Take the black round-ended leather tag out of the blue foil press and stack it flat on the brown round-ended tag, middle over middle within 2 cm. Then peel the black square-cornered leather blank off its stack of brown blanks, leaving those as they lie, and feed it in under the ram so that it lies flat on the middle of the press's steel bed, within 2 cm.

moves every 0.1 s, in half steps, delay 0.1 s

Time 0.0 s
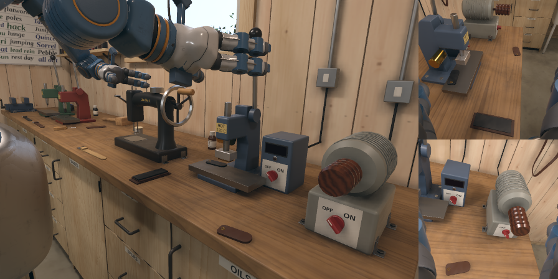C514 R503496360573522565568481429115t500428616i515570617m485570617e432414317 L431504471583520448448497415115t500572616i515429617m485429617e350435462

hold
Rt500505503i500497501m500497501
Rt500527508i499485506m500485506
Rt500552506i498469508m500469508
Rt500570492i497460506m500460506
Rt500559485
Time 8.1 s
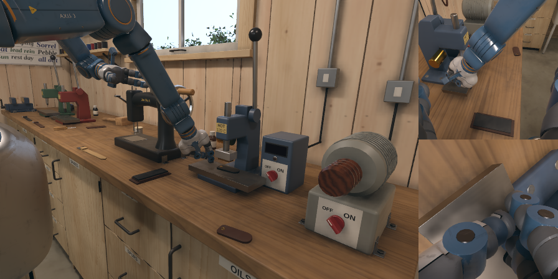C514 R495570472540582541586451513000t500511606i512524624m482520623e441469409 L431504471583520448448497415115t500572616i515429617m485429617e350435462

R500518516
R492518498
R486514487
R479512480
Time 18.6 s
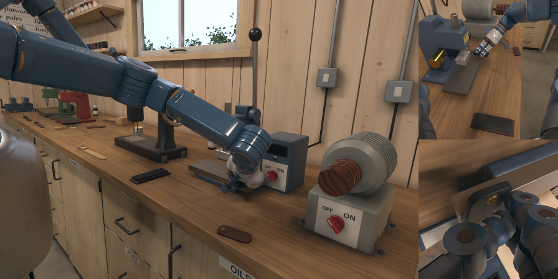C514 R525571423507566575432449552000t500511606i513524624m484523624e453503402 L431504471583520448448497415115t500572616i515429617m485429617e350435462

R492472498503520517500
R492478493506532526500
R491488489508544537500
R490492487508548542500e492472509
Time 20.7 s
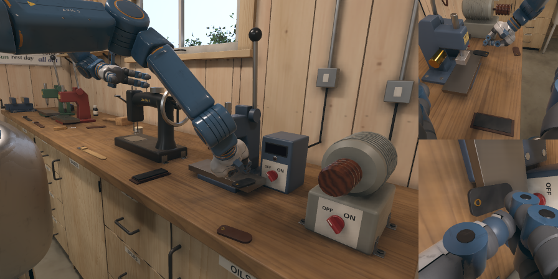C514 R517563415530570565571438534000t500511606i513524624m484524624e449474406 L431504471583520448448497415115t500572616i515429617m485429617e350435462

Rt500441517i502535498m500535498
Rt500430505i502540493m501540493
Ri502530492
Rt500468493i501519493m500519493
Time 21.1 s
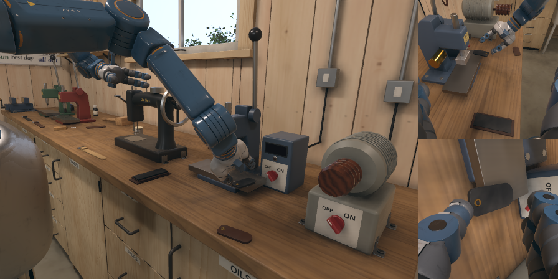C514 R517563415530570565571438534081t500453624i514557623m485557623e449474406 L431504471583520448448497415115t500572616i515429617m485429617e350435462

Rt500483494
Rt500491496
Rt500496498i500500499m500500499
R500500500501504502500t500505499i500493500m500493500
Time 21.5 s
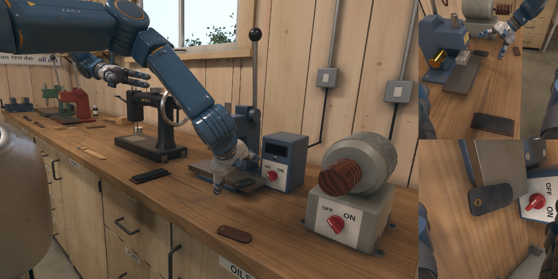C514 R517563415529570565571438534115t500430617i515570618m485570618e449474406 L431504471583520448448497415115t500572616i515429617m485429617e350435462

R499502503503512505500t500510500i500489500m500489500
R499504503503522510500t500510499i500490499m500490499
R502504503505528513500t500509499i500490499m500490499
R500506504507534517500t500509499i500490499m500490499
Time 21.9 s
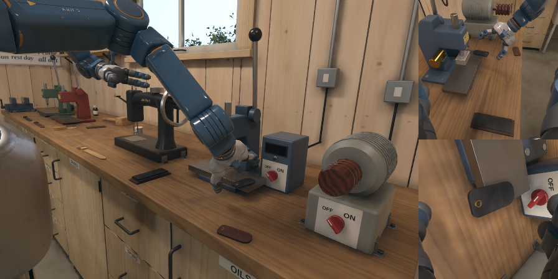C514 R517563415533570563577441524096t500439617i515558618m485558618e448472406 L431504471583520448448497415115t500572616i515429617m485429617e350435462

R502506503507538517500t500510499i500489499m500489499
R500508504506538518500t500511498i500488497m500488497
R500508504507538519500t500512496i500487495m500487495
R501506506508538518500t500513494i500487493m500487493
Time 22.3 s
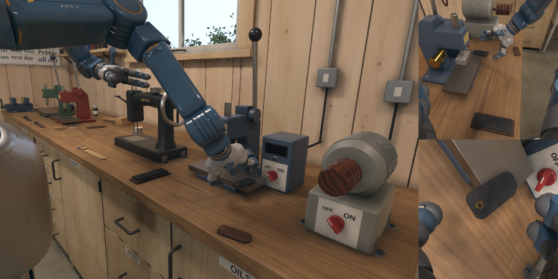C514 R517565416541572556588452498072t500451615i515546616m485546616e447469405 L431504471583520448448497415115t500572616i515429617m485429617e350435462

R503506505507538517500t500509496i500498500m500498500
R502506503506538518500t500507498i500496499m500496499e492490502
R500506504506538518500t500501499i500498498m500498498
R501508506507538517500t500504497i500496497m500496497
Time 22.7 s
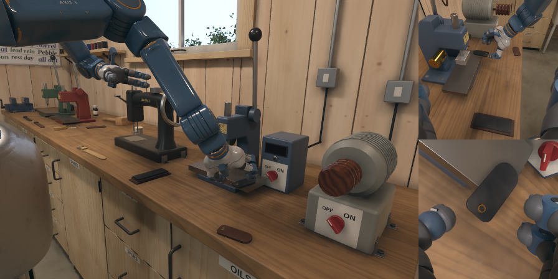C514 R518567417546575548589465470054t500462611i515538613m485538613e446466405 L431504471583520448448497415115t500572616i515429617m485429617e350435462

R503508505507536517500t500502498i500498499m500498499
R502506503505532516500t500507497i500495499m500495499
R501504502505526513500t500501499i500498499m500498499
R499502503503518510500t500503499i500497499m500497499
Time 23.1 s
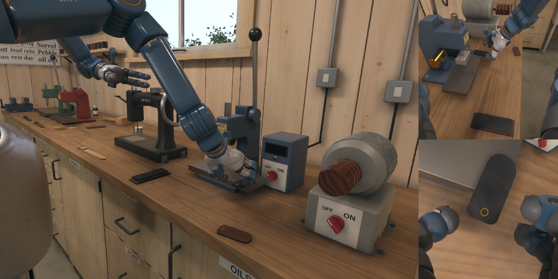C514 R518568419548579539581477446046t500466608i515534611m485534611e447463403 L431504471583520448448497415115t500572616i515429617m485429617e350435462

R498502501501512506500t500498500i500500499m500500499
R500500500
hold
Ri500501500m500501500
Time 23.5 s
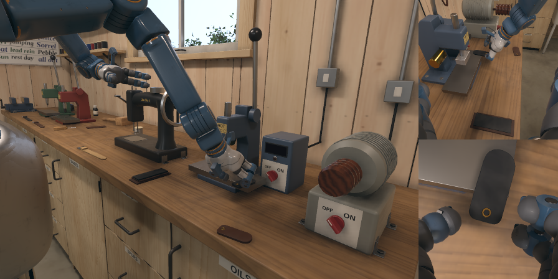C514 R518569419548580536578481440046t500465608i515533609m485533609e448462403 L431504471583520448448497415115t500572616i515429617m485429617e350435462

hold
Rt500501500
R501502502
R504504502
R508510507
R512514512
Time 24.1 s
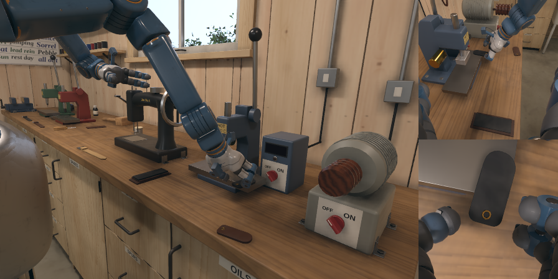C514 R519570419548580537578481440046t500465608i515534609m485534609e448464403 L431504471583520448448497415115t500572616i515429617m485429617e350435462

R512516512
R512514512502500499500
R508510509
R505508504t500503500i500497500m500497500
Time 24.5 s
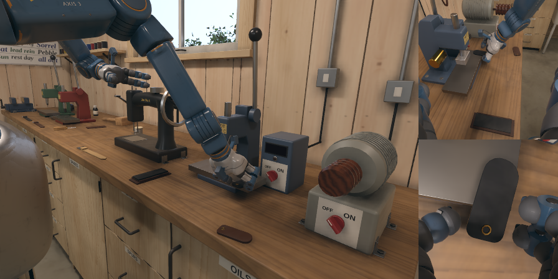C514 R522573422548580537578481440046t500465608i515534609m485534609e450467403 L431504471583520448448497415115t500572616i515429617m485429617e350435462

Rt500509500i500492500m500491500
Rt500506500i500494500m500494500
Rt500505498i500496499m500496499
Rt500511494i500491496m500492496
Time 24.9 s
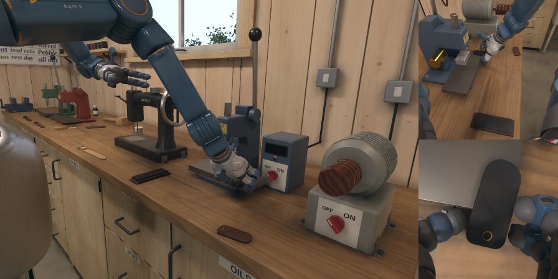C514 R522574422548580537578481440035t500470608i515529610m485528610e450468403 L431504471583520448448497415115t500572616i515429617m485429617e350435462

Rt500516490i500487493m500487493
Ri500488494
Rt500510495i500492497m501487494
Rt500506499i500498501m503488496
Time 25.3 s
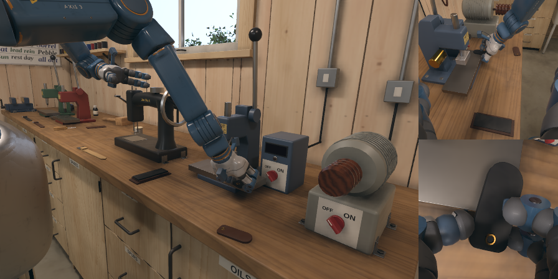C514 R522574423548580537578481440021t500478604i515518604m482527609e450468403 L431504471583520448448497415115t500572616i515429617m485429617e350435462

Rt500502501i500503503m504490496
Rt500500501i500505503m505491496
R497496499m505492496
R497492499t500501500i500503502m504492497
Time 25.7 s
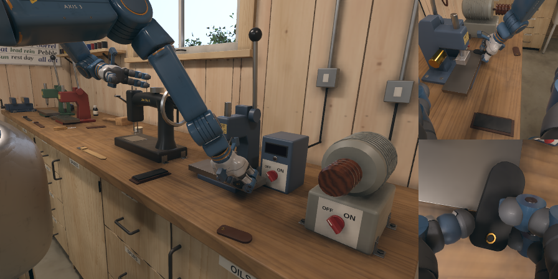C514 R522574422548579537578481440024t500477606i515519606m483527609e450468403 L431504471583520448448497415115t500572616i515429617m485429617e350435462

R494484494i500502501m502493497
R488478488t500504499i500500501
R477480476t500504498m501493497
R468482465500502500500
